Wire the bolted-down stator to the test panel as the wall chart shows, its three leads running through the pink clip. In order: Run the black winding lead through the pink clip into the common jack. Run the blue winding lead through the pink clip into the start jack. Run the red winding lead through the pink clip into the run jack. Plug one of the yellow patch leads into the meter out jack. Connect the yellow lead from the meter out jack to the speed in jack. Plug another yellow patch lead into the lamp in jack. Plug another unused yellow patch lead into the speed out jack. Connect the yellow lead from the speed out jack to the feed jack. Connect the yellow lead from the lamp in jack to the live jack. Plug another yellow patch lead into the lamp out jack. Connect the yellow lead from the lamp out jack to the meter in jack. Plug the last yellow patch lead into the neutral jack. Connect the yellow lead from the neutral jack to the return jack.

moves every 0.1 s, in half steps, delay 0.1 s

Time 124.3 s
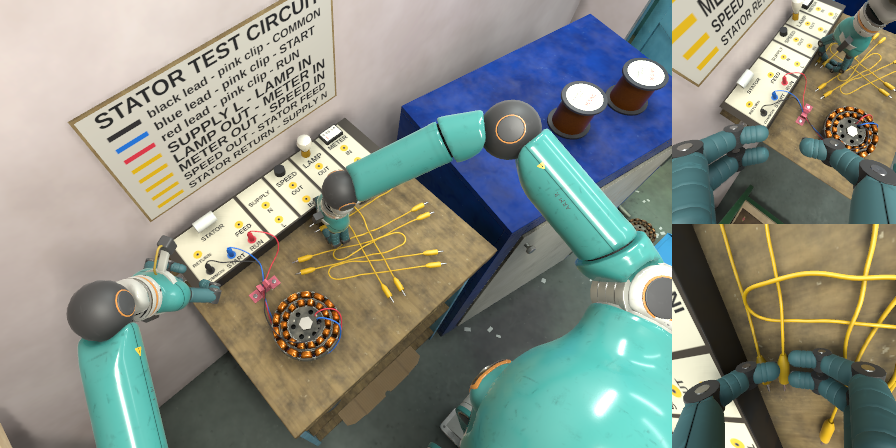C562 R486734372482597519546525415006t500488630i512511630m488511631e564647369 L435683319514586549594504467029t500524630i512477631m488478631e454659226

Rt500498500i500496500m500500499
R499504502502500501500t500503498i500498499m500497498
Rt500511492i500492495m500491494
Rt500518488i500488492m500486492
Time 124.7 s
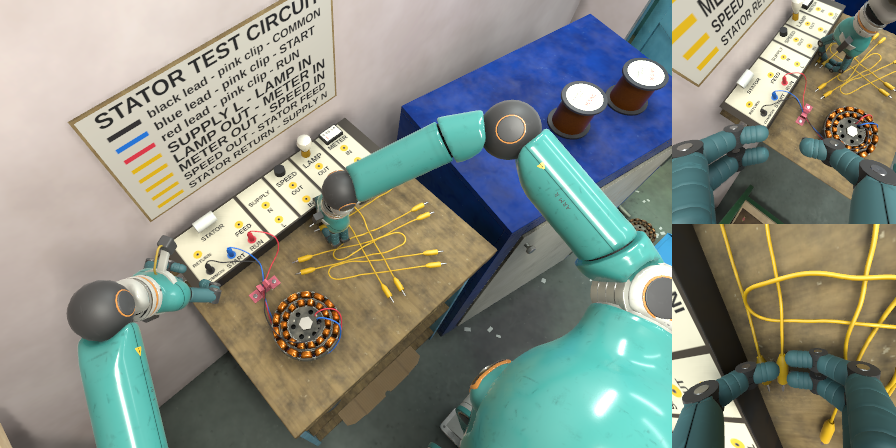C562 R486734372482596520546526415005t500487630i512509630m488510630e564647369 L435682319514586549594504467029t500524630i512477631m488478631e455659226

R499502502t500519486i500486491m500484490
R499498502t500519486m500483490
R500486500i500485491
R500470500
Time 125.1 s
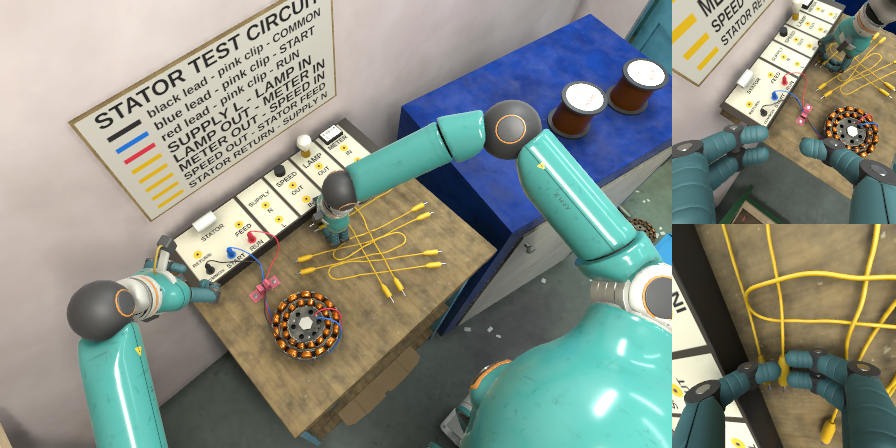C562 R486733372482596520546526415004t500489629i512509630m488510631e564647369 L435683319514586549594504467029t500524630i512477631m488478631e455659226

R500464500t500519486i500485490
R500468500
R500478500e504486495
Re501488494
